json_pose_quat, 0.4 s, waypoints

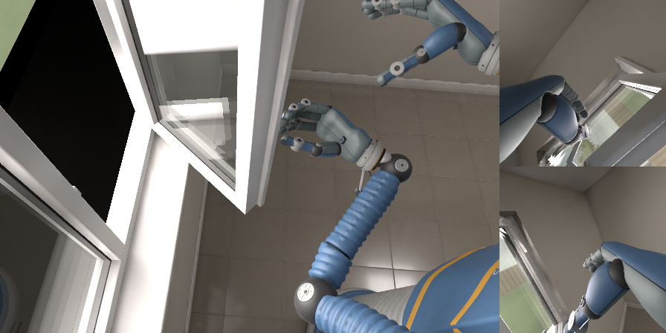R 672 -97 1664, 59 64 -49, 80 -53 27, 154, tips 26 -17 196, 37 167 199, 7 168 200, -22 168 194. L 727 93 1396, 52 82 23, -85 51 13, 20, tips 27 -52 198, 37 -98 200, 7 -98 199, -22 -99 194. Camera 393 571 2264, 33 -34 -88, -66 -75 4
{"right": {"position": [0.672, -0.097, 1.664], "rotation": [0.127, -0.725, -0.466, -0.491], "gripper": 0.154, "thumb": [0.026, -0.017, 0.196], "index": [0.037, 0.167, 0.199], "middle": [0.007, 0.168, 0.200], "ring": [-0.022, 0.168, 0.194]}, "left": {"position": [0.727, 0.093, 1.396], "rotation": [0.659, -0.262, 0.564, 0.422], "gripper": 0.020, "thumb": [0.027, -0.052, 0.198], "index": [0.037, -0.098, 0.200], "middle": [0.007, -0.098, 0.199], "ring": [-0.022, -0.099, 0.194]}}

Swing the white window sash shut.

{"right": {"rotation": [0.126, -0.725, -0.466, -0.491]}, "left": {"position": [0.732, 0.096, 1.397], "rotation": [0.654, -0.283, 0.574, 0.404], "thumb": [0.026, -0.052, 0.199], "middle": [0.007, -0.098, 0.200]}}
